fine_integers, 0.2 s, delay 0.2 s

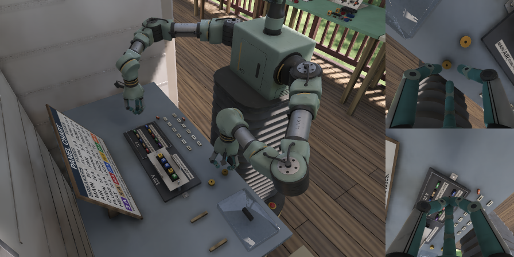R 529 -237 130, 0 0 -100, -100 -7 0, 0, tips 0 -8 147, 6 3 146, -7 3 146. L 314 179 75, 1 0 -100, 98 -18 1, 36, tips 0 26 146, 23 -13 146, -22 -13 146. Base. Camera 726 704 901, -33 -64 -69, -89 46 -1
52879,-23705,12970,22953,-21419,-26,0,0,-814,14691,589,341,14644,-735,260,14646,31396,17946,7502,24048,20124,95,3597,0,2581,14643,2260,-1326,14622,-2237,-1314,14625,0,0,0

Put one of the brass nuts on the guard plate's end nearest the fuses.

52946,-23710,12917,22947,-21408,-19,0,0,-437,14433,204,129,14399,-379,9,14447,30522,18252,3761,24218,19944,60,3598,0,2529,14693,2192,-1320,14613,-2252,-1312,14619,4,8,2
